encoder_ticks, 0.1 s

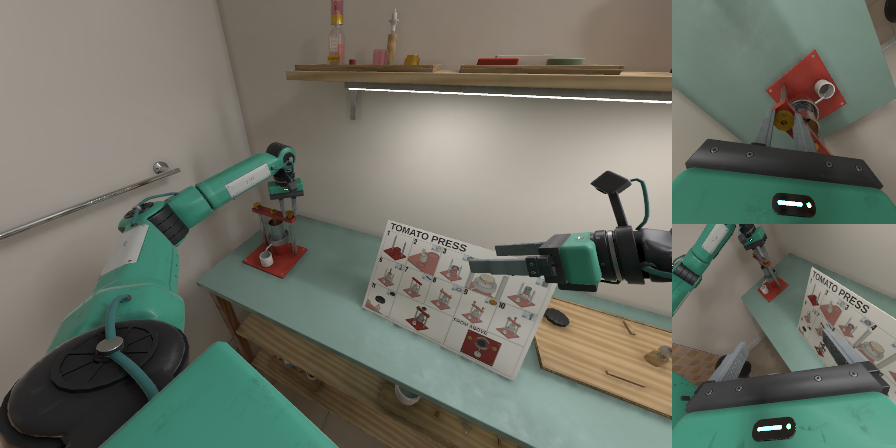R joints 57 24 -30 119 -96 87 12, 510 -16 385, 13 81 -58, 91 -33 -25, 110. L joints 68 67 -56 80 -101 101 -120, 597 571 217, 0 0 -100, -77 64 0, 27. Torso joints 630. Base. Camera 128 51 657, 67 45 -58, 56 -83 0
2691,2319,1708,3406,955,3035,2189,110,2824,2813,1406,2963,904,3203,680,27,630,0,0,2048

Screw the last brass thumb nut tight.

2692,2319,1708,3406,955,3035,2189,110,2827,2813,1401,2962,905,3202,547,42,630,0,0,2048
